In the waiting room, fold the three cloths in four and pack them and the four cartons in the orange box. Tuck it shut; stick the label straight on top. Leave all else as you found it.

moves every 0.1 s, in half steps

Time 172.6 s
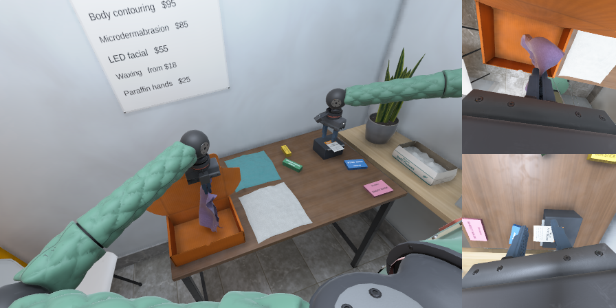C540 R600676471500600500445500584043e710589415 L461651380500600500595500531003e397601270

L532444508
L535458509
L544470512
L556480515e513504561
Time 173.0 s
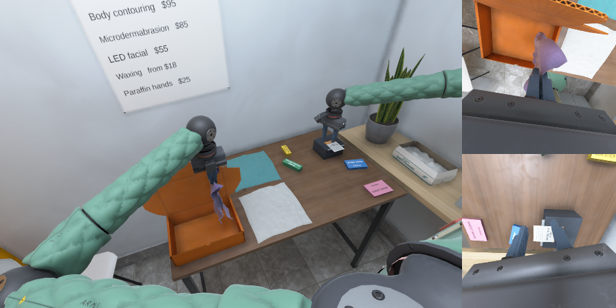C540 R600676471500600500445500584043e710589415 L469642382500600500595500531003e398600278

L565486518
L570488520
L570490518
L560494513
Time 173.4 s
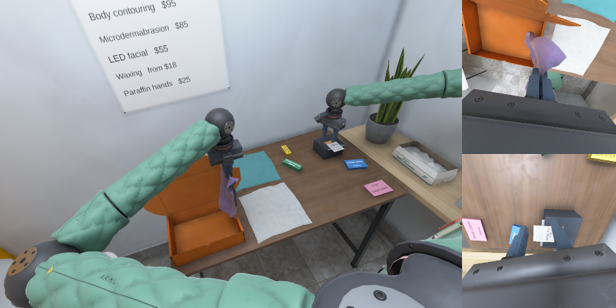C540 R600676471500600500445500584043e710589415 L482640386500600500595500531003e401601291

L546510510
L534528505
L522548501
L516558499
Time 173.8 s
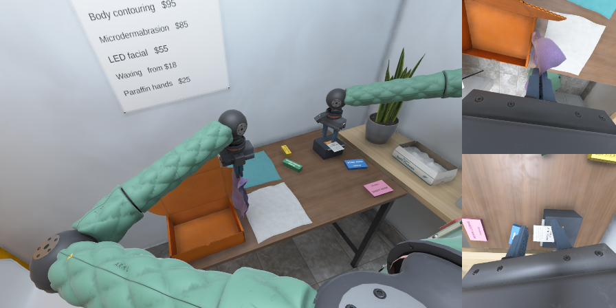C540 R601676471500600500445500584043e710589415 L490645388500600500595500531003e404605297

L510554499e510524509
L506542498
L501520497
L499506496
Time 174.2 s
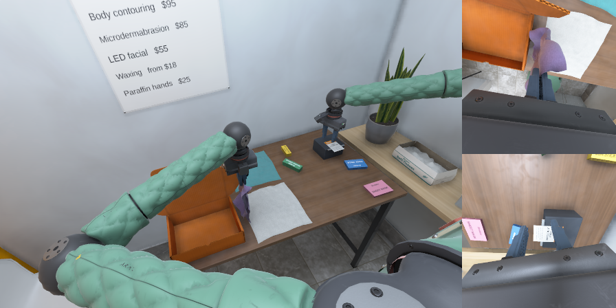C540 R601676471500600500445500584043e710589415 L492655388500600500595500531003e405609297

hold
hold
hold
hold
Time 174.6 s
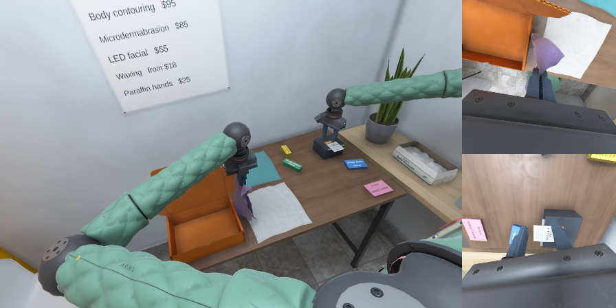C540 R601676471500600500445500584043e710589415 L492655388500600500595500531003e405609297

hold
L499498496
hold
hold
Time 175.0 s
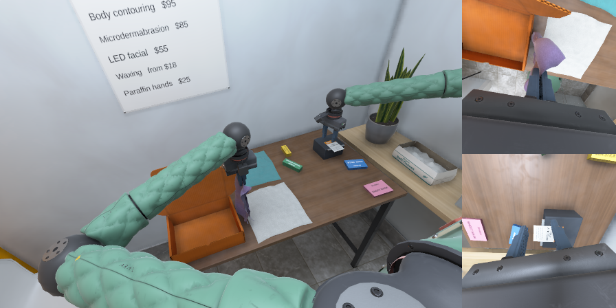C540 R601676471500600500445500584043e710589415 L492655388500600500595500531003e405609296

hold
hold
hold
hold
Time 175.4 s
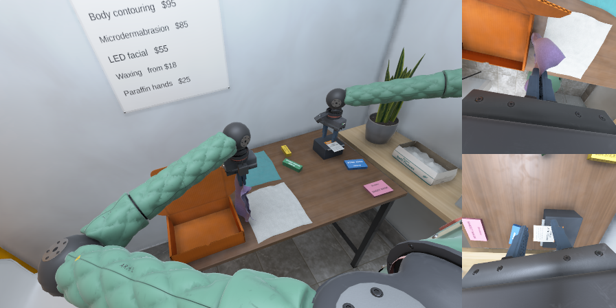C540 R601676471500600500445500584043e710589415 L492655388500600500595500531003e405609296

L492500496
L485504493
L477512489
L472516486
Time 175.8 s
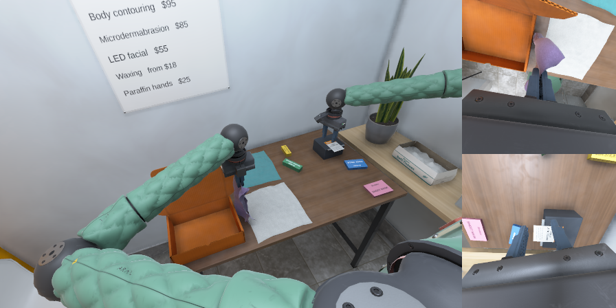C540 R601676471500600500445500584043e710589415 L489656387500600500595500531003e404609294

L468520486
L465522485
L465524485
L466524486
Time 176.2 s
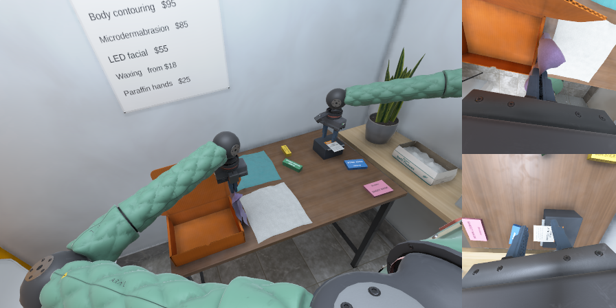C540 R600676471500600500445500584043e710589415 L482661385500600500595500531003e402610287

L466524486
L468524486
L468526486
L470526487
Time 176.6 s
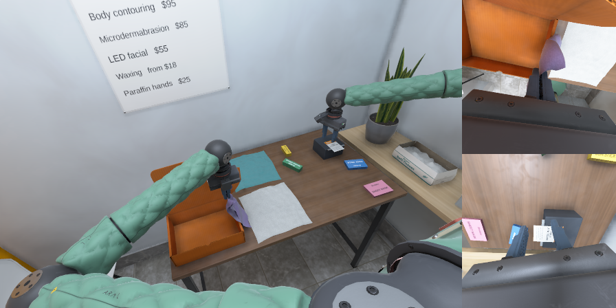C540 R600676471500600500445500584043e710589415 L475667383500600500595500531003e401610280

L470528487
L468528488
L468528486
L468526488e497498486
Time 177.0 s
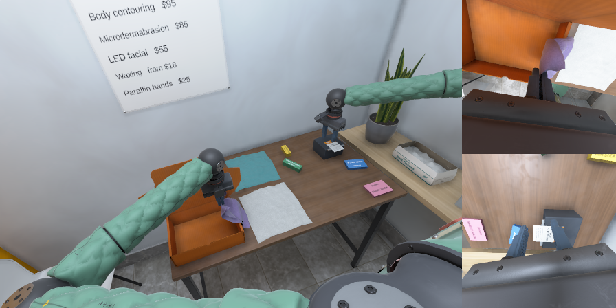C540 R600676471500600500445500584043e710589415 L469673381500600500595500531003e400611274

L468526488
L468526488
L470526487
L468528486
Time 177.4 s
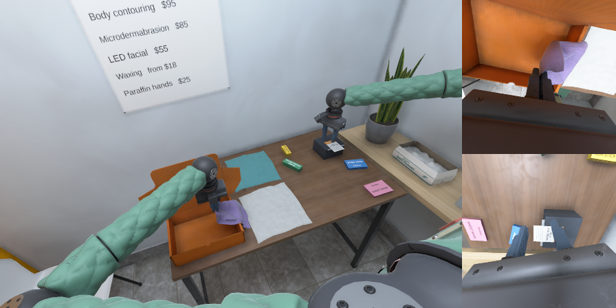C540 R600676471500600500445500584043e710589415 L462679379500600500595500531003e399610269

L469526485
L470526487
L468526488
L468526486
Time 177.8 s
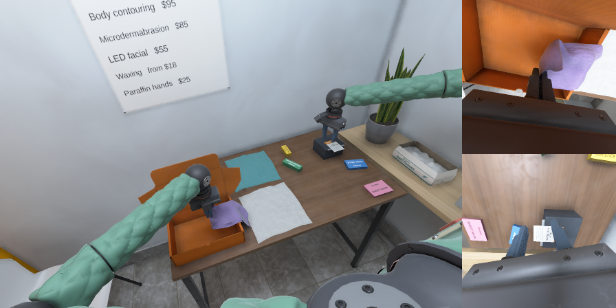C540 R600676471500600500445500584043e710589415 L455685376500600500595500531003e398610265

L468524486
L466522486
L466520488
L470516487
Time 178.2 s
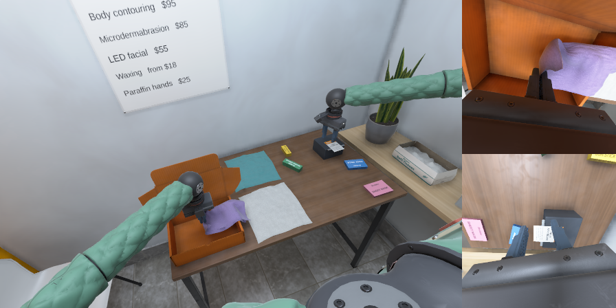C540 R600676471500600500445500584043e710589415 L448691374500600500595500531003e398610260

L477512489
L483506493
L492502496
hold
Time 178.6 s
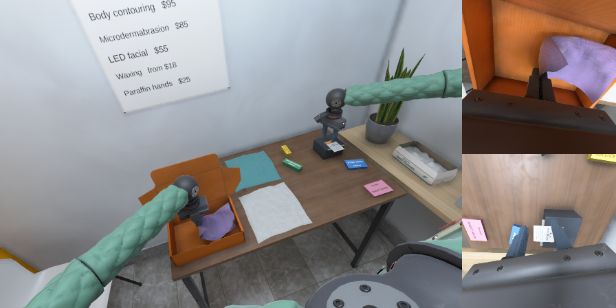C540 R600676471500600500445500584043e710589415 L444693373500600500595500531003e398610258

hold
L502496499
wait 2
L502496499
L504496499
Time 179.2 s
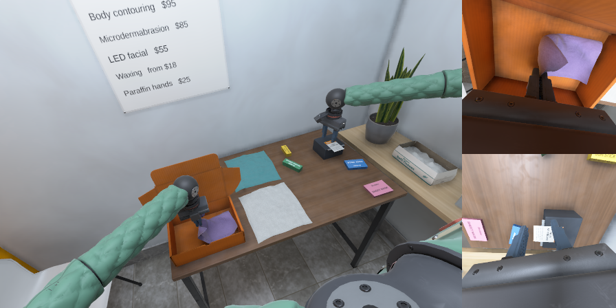C540 R600676471500600500445500584043e710589415 L444693373500600500595500531003e398610258

hold
hold
hold
L495500498
L488502496
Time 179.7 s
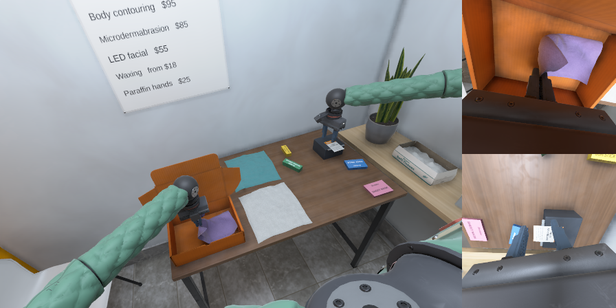C540 R600676471500600500445500584043e710589415 L444693373500600500595500531003e398610258

L485504493
L485504493
L485504493
L485504494
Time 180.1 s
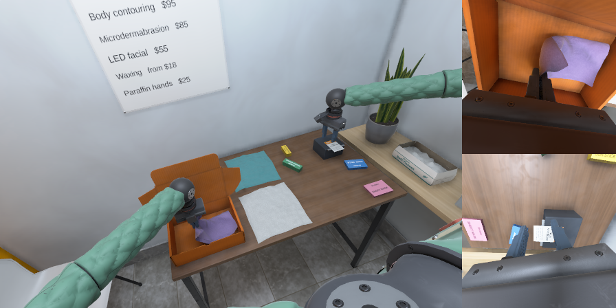C540 R600676471500600500445500584043e710589415 L440695372500600500595500531003e398609256

L485504494
L487502494
L492500494
hold
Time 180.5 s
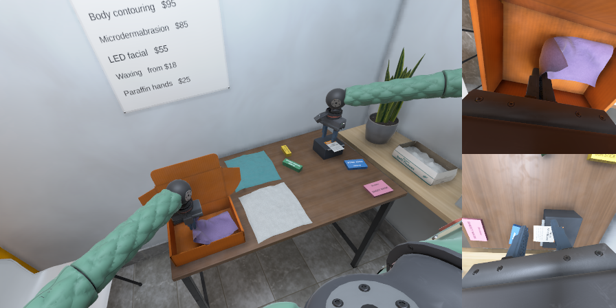C540 R600676471500600500445500584043e710589415 L438696371500600500595500531003e398609254

hold
hold
L497498497e500500513
L490500495e499498511
L485500494
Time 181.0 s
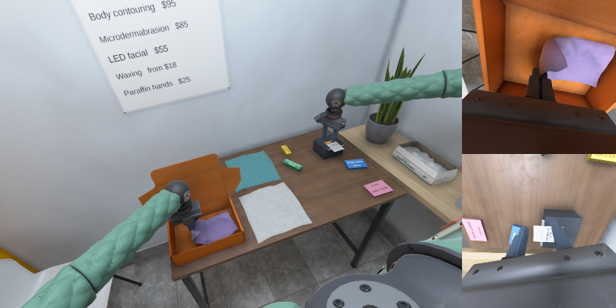C540 R600676471500600500445500584043e710589415 L436696370500600500595500531003e397608254

L485500494
L485498494
L485500494
L488500496
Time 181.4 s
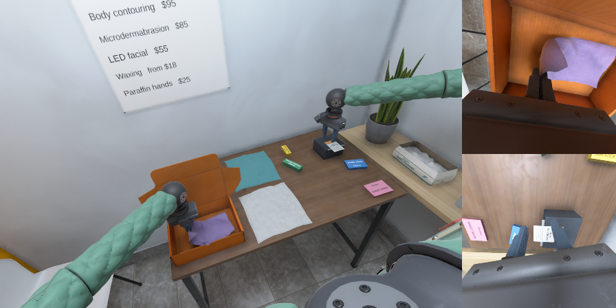C540 R600676471500600500445500584043e710589415 L433697370500600500595500531003e397607253

L488500496
L492498496
hold
hold
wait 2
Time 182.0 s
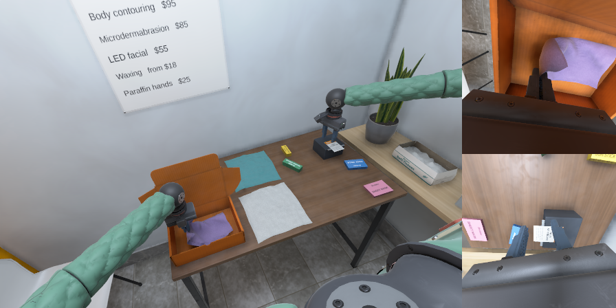C540 R600676471500600500445500584043e710589415 L432697369500600500595500531003e397607252

L507496502500502500500
L514492504
L523490507
L529490509
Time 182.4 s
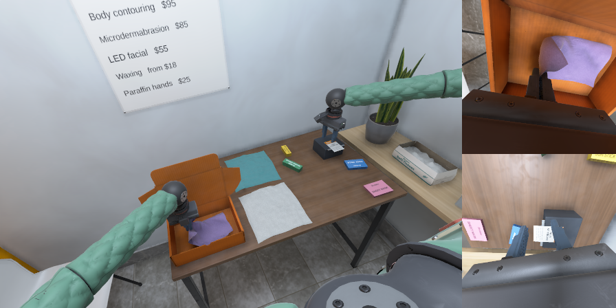C540 R600676471500600500445500584043e710589415 L435696371500600500595500530003e397608253

L536492513
L538492512
L539496514
L538498512
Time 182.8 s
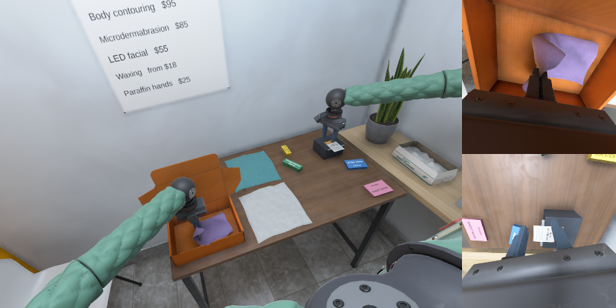C540 R600676471500600500445500584043e710589415 L442695374500600500595500530003e398610257

L538504512
L538506512
L536510513e508518542
L536512513
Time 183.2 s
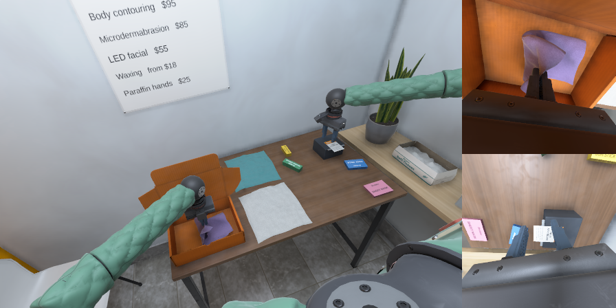C540 R600676471500600500445500584043e710589415 L449697376500600500595500530003e399613263

L536514511
L533518510
L531520510
L529524509
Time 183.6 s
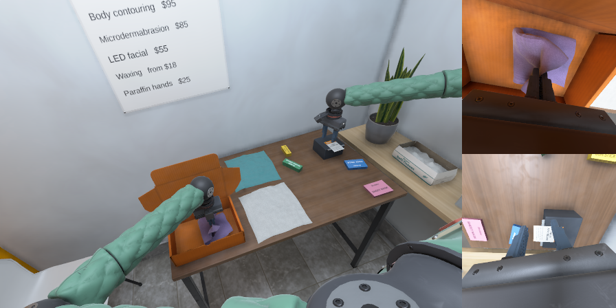C540 R600676471500600500445500584043e710589415 L456702379500600500595500530003e401617268

L526526508
L523528507
L519528506
L517526505
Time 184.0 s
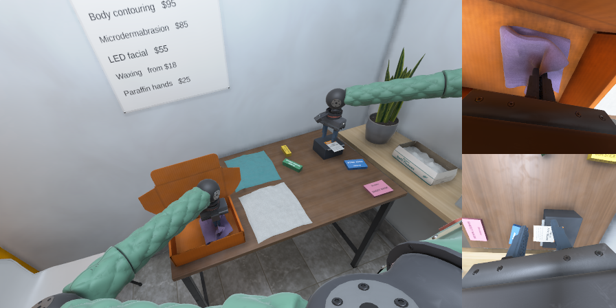C540 R600676471500600500445500584043e710589415 L461708381500600500595500530003e402621272

L513522502
L506516500
L504508499
hold
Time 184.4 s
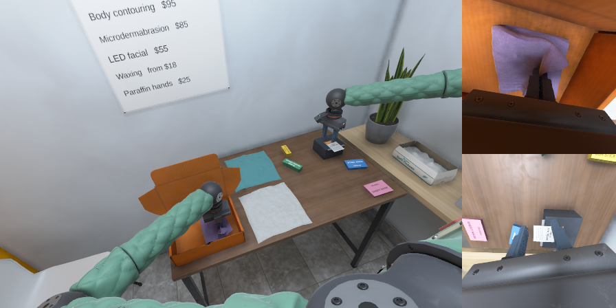C540 R600676471500600500445500584043e710589415 L462711381500600500595500530003e404623273

hold
hold
L500502500500500500510
L503506501500498500525
L511506502
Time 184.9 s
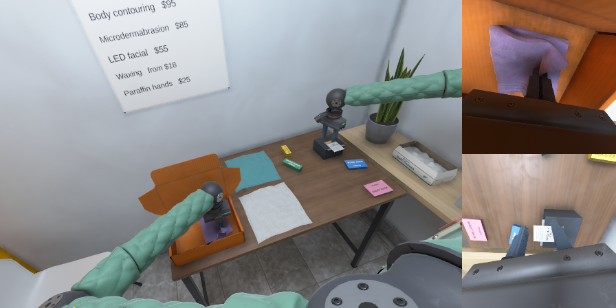C540 R600676471500600500445500584043e710589415 L463712381500600500595500531013e404624274

L518502504500500500540
L523498507500500500526e508508529
L521494505
L514486504
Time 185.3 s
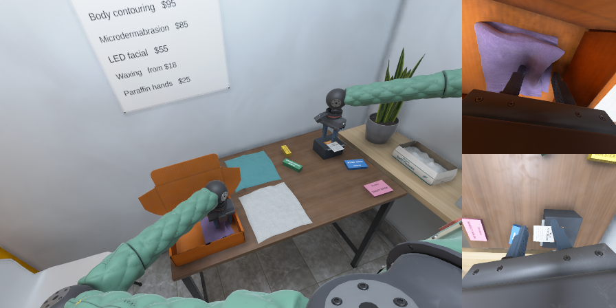C540 R600676471500600500445500584043e710589415 L467712383500600500595500531050e405625277

L506478500
L502466499
L501460497
L501458497
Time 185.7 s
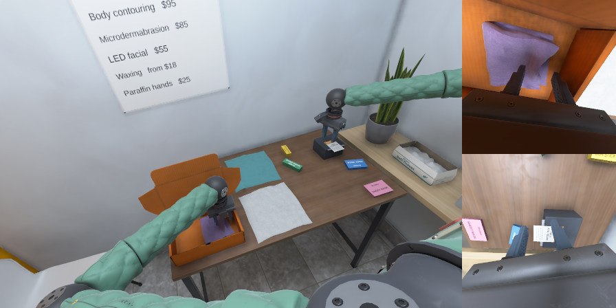C540 R600676471500600500445500584043e710589415 L468705383500600500595500531050e404623277

L501460497
L501464497
L501466497
L502466495
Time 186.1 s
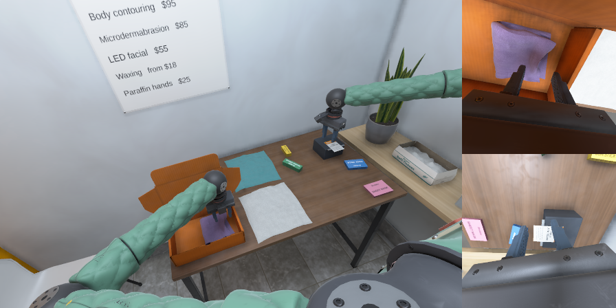C540 R600676471500600500445500584043e710589415 L468698383500600500595500531050e403621276

L502464493
L502464493
L504464492e497486510
L503466490
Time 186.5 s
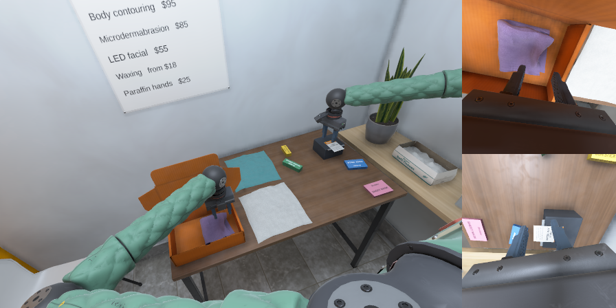C540 R600676471500600500445500584043e710589415 L468692382500600500595500531050e402618275

L502466489
L504466488
L504466488
L504468488
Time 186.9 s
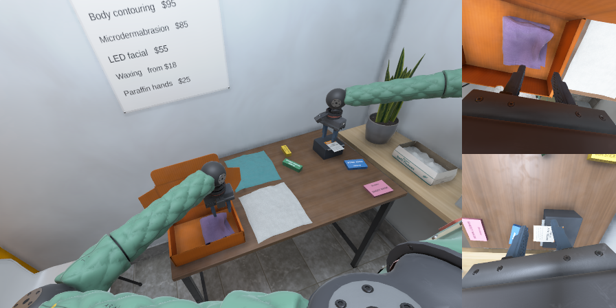C540 R600676471500600500445500584043e710589415 L469686380500600500595500531050e401615274

L504472488
L503476490
L501484491
L500490494
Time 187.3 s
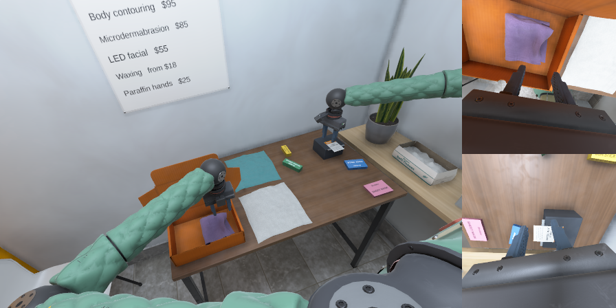C540 R600676471500600500445500584043e710589415 L469681378500600500595500531050e400613273

hold
hold
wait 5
R495498487501502502500 L505498496501506502500
R488498472 L511498494501510502500
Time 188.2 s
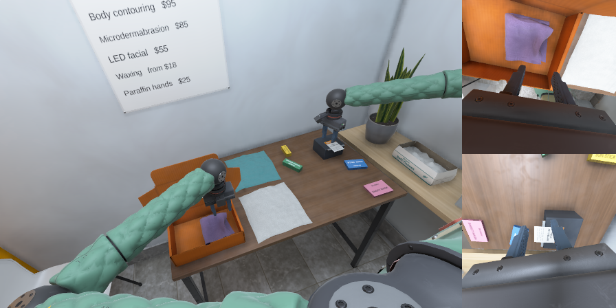C540 R600676470500600500446500584043e711589415 L470681378499600500596501528050e400613273

R479498457500504500500 L518498492500516500500
R473500446 L523498492500522500497
R470502436500504500500 L526500491500528500500
R468502433500506500500 L528502490500528500500
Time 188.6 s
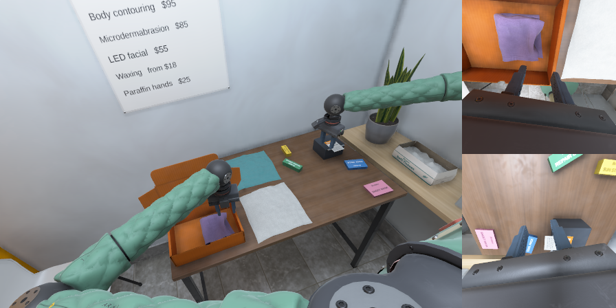C540 R594677458500600500448500585043e710591415 L475681376499600500599501512047e400614274

R466504431500506500500e477508512 L530502488500528500500
R466506433500506500500e475508513 L530502490500530500500
R468508433500506500500e473508514 L528502490500530500500
R468508433e473512514 L528502490500530500496
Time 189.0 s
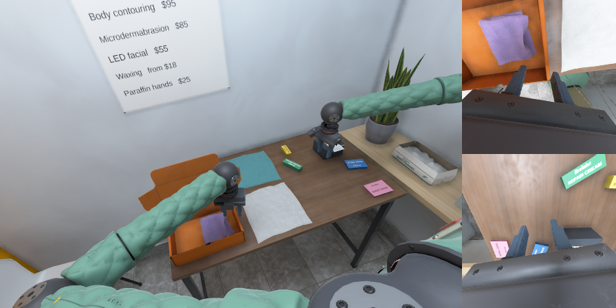C540 R587679445500600501452499588043e707592417 L480682374499600500600501491043e401614277

R468508433498504501500 L528504488500530500500e505504521
R469508435498506501497 L526504489500530500500e505502520
R471510436500506500500 L526504491500530500500e505502520
R471512436500506500500 L526506491500528500497
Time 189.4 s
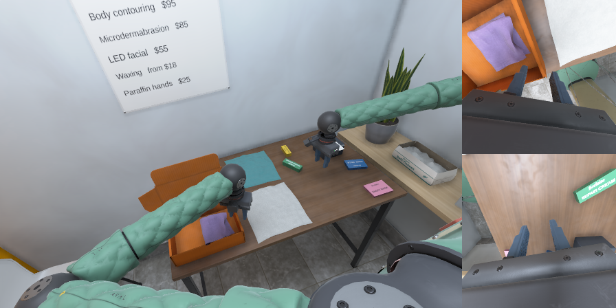C540 R580681432500600500455500589040e703594419 L486684372499600500595501470040e402614279

R470512438500506500500 L526506491500530500500
R470512438500506500500 L524506490500530500500
R473512440 L524506490500530500500
R473514440500504500500 L524508490500530500500
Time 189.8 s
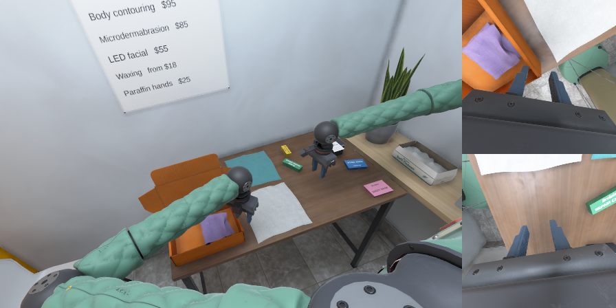C540 R574684420500600500458500591040e697598421 L491686371499600500587501450040e403616281

R473516441498504501500 L525510491500530500500
R473518441499504503500 L523514492500528500500
R474520443501504502500 L523516492500530500500
R474520443500504500500 L523518492500530500500
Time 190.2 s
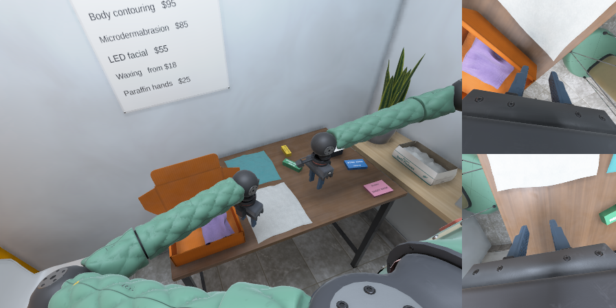C540 R568688408499600500461499592040e691603422 L495689369499600500574501433040e404617284

R474522443500504500500 L523522492500530500500
R475526445500504500500e457524511 L522524490500528500500
R477526445500504500500e456526509 L523524492500530500500
R475524447500504500500 L521526493500530500500
